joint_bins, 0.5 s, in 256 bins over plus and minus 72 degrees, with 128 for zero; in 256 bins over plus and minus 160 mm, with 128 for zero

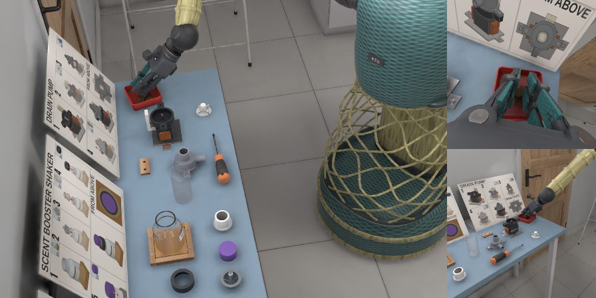R joints 150 44 8 117 -125 -44 -73, 764 -488 51, 61 -34 -71, -49 -87 0, 16. Torso joints 487. Camera 1584 916 1433, -43 -53 -73, -73 68 -6

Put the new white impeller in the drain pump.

128 128 128 128 128 128 128 91 128
